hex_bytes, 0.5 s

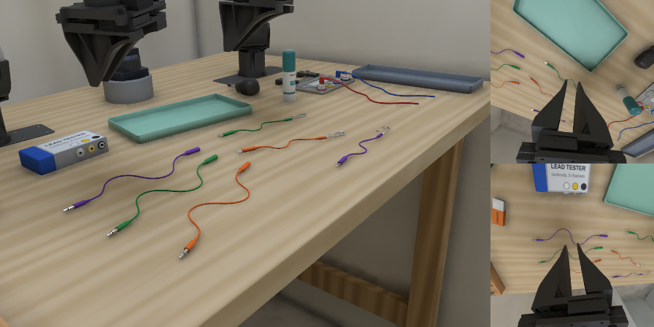R -189 130 597, 3 99 11, 45 -11 89, 17. L -29 134 809, -10 99 -8, 45 11 89, 17. Camera 266, -2 40 92, 100 4 0

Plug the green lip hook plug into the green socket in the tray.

6A88CB8E66B27A5386C7577870194497A8E33A4C51
